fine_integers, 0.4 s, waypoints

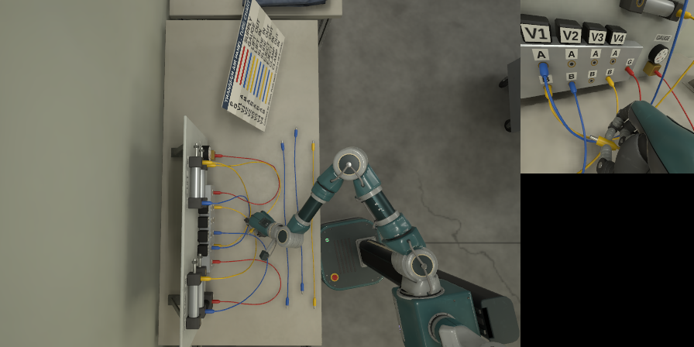R 523 -320 59, 29 23 -93, 56 -83 -3, 1, tips 17 35 107, 18 56 109, 6 45 63, -10 42 56, -20 38 54. Camera 467 -437 1320, -1 -7 -100, -98 18 0
52312,-32014,5908,-28310,-8540,-5287,104,1715,3469,10658,1850,5636,10891,631,4510,6258,-1025,4214,5630,-2035,3777,5399

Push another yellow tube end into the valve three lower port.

56510,-35380,6657,-30235,-2145,-5534,0,2059,5746,9115,2357,3546,9273,633,4432,6311,-1057,4241,5564,-1956,3810,5396
